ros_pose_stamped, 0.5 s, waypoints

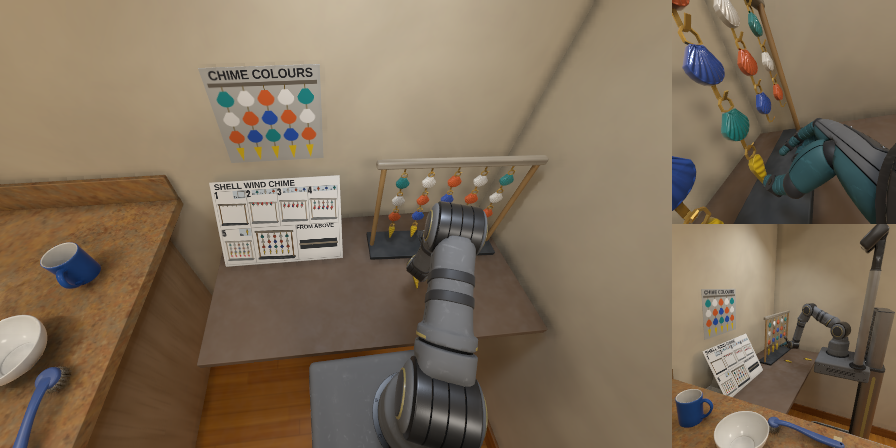R 547 -265 108, 89 -13 -44, -14 -99 2, 19, tips 12 17 104, 13 62 105, 5 37 62. Base. Head -7 49. Camera 18 149 820, 66 -8 -75, -12 -99 0
pose: {position: {x: 0.5474, y: -0.2649, z: 0.1078}, orientation: {x: 0.847, y: -0.054, z: 0.527, w: 0.044}}
gripper: {position: 0.0193}
thumb: {thumb_x: 0.0125, thumb_y: 0.0174, thumb_z: 0.1042}
index: {index_x: 0.0127, index_y: 0.0619, index_z: 0.1050}
middle: {middle_x: 0.0052, middle_y: 0.0366, middle_z: 0.0621}
base: {forward: 0.0000, left: 0.0000, turn_left: 0.000}
head: {pan: -0.118, tilt: 0.848}

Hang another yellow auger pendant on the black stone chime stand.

pose: {position: {x: 0.4849, y: -0.2190, z: 0.1065}, orientation: {x: 0.964, y: -0.103, z: 0.239, w: 0.056}}
gripper: {position: 0.0194}
thumb: {thumb_x: 0.0123, thumb_y: 0.0172, thumb_z: 0.1042}
index: {index_x: 0.0126, index_y: 0.0618, index_z: 0.1050}
middle: {middle_x: 0.0052, middle_y: 0.0367, middle_z: 0.0623}
base: {forward: 0.0000, left: 0.0002, turn_left: 0.000}
